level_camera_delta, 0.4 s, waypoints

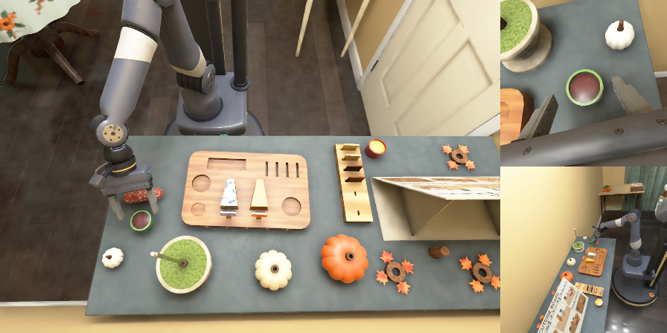R -283 672 171, 12 75 -65, -98 0 -19, 78. Base. Camera 734, 2 91 41, 100 -2 0

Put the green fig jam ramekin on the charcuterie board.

R504528482500500500489 B500500500
